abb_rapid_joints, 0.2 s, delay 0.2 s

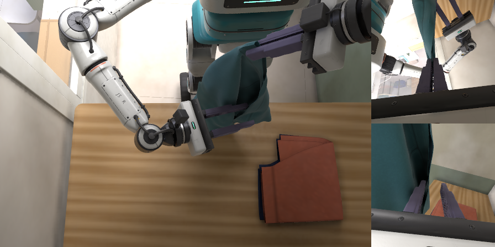R joints 110 49 -119 88 4 67 -98, 452 -72 389, -23 94 -24, 97 23 0, 37. L joints 143 6 -109 51 -8 90 126, 392 -90 627, -17 -62 -77, 95 -30 3, 3. Torso joints 402. Base. Camera 673 -240 1193, -25 2 -97, 6 100 0
T_ROB_R: MoveAbsJ [110.1,49.0,-118.8,87.9,3.7,67.4,-97.7], vmax, fine, tool0;
T_ROB_R: g_MoveTo 36.5;
T_ROB_L: MoveAbsJ [142.9,6.2,-108.9,51.2,-8.0,90.5,126.1], vmax, fine, tool0;
T_ROB_L: g_MoveTo 3.3;
Set_torso [402.1];
Set_base [0.0,0.0,0.0];

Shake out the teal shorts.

T_ROB_R: MoveAbsJ [108.5,45.8,-117.8,83.8,3.7,72.1,-98.5], vmax, fine, tool0;
T_ROB_R: g_MoveTo 39.5;
T_ROB_L: MoveAbsJ [142.9,6.3,-108.9,51.2,-7.9,90.5,126.1], vmax, fine, tool0;
T_ROB_L: g_MoveTo 3.2;
